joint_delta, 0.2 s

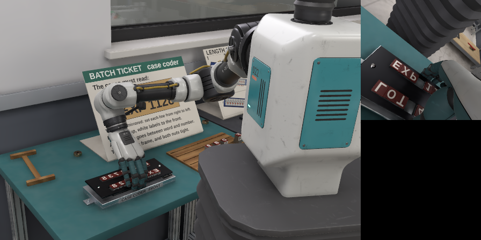R joints -10 58 111 89 -98 -100, 265 -378 37, 4 -6 -100, -51 86 -7, 86, tips 15 -4 124, 21 97 125, 4 97 125, -12 98 122, -28 93 108. Torso joints 447. Base. Camera 343 640 637, -19 -90 -38, -98 18 5

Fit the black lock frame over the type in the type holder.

R507498487512493492485t499534500i499479501m501490500r500496501l500500500 B500500500
